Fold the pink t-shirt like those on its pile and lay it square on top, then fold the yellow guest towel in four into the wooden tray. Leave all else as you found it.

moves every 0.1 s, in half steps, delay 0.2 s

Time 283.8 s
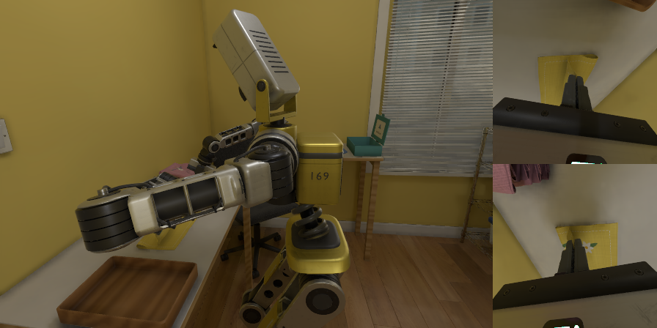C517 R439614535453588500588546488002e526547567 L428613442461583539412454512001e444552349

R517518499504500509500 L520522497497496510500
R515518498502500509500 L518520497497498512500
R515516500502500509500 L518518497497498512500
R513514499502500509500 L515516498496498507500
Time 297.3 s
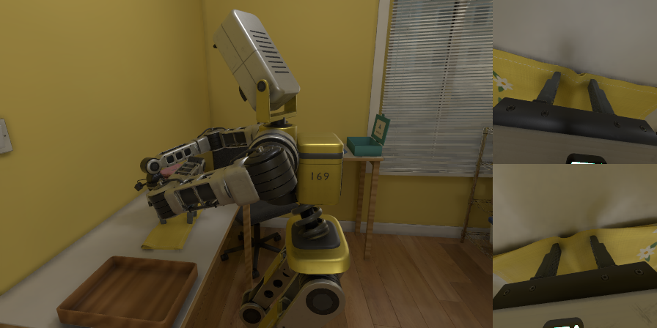C517 R419625489515599499509500600053e466557535 L444624487484599502491500400051e448571414

L499506498500500500497
hold
hold
hold
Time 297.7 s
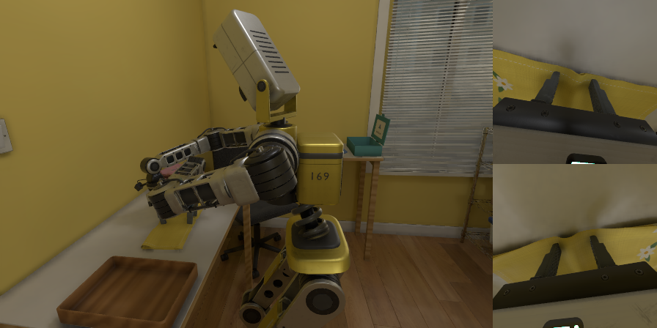C517 R419625489515599499509500600053e466557535 L444624487484599502491500400050e447571414

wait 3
L498506499500500500503
hold
L500506500500498500497
hold
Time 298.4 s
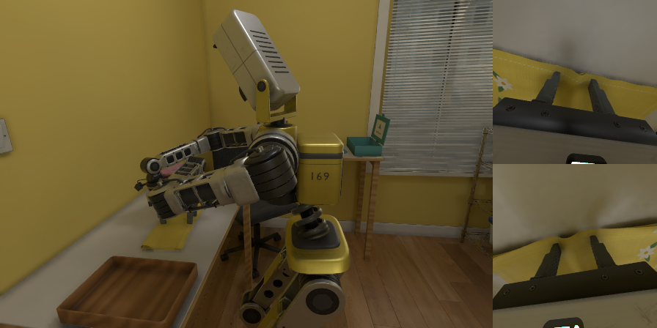C517 R419625489515599499509500600053e466557535 L444624487484599502490500400052e447571414

hold
R502506501501500498493 L498506499500500500496
hold
L498506499501500498497
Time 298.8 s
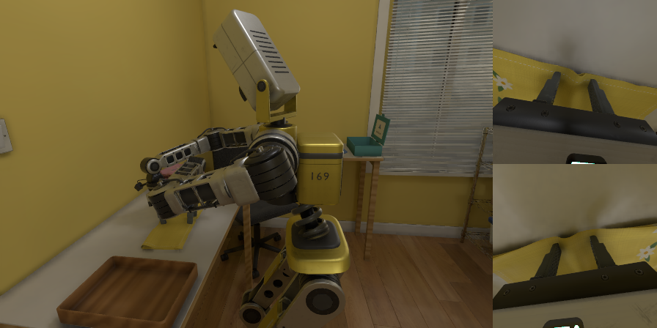C517 R419625489515599499509500600048e465557535 L444624487484599502491500400046e448571414

hold
L498506499500500500500
R502506501500500500494 L498506499500500500496
hold
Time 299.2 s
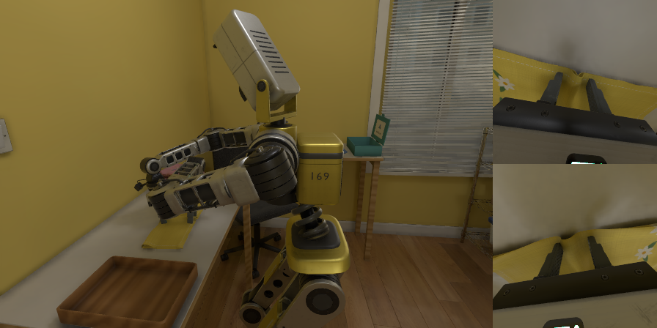C517 R419625489516599499509500600046e465557535 L444625487485599502491501400043e448571414

hold
hold
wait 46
R501506502501500498493 L500506500500500500494
hold
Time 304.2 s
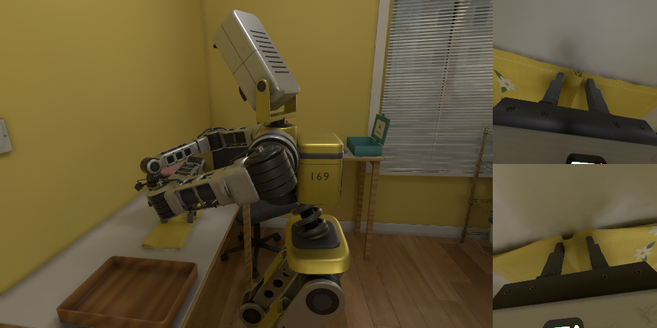C517 R419625489515599499509500600040e466557535 L444625487485599502491500400039e447571414

L498506499500500500497
hold
R500506500500500500494 L498506499500500500496
hold
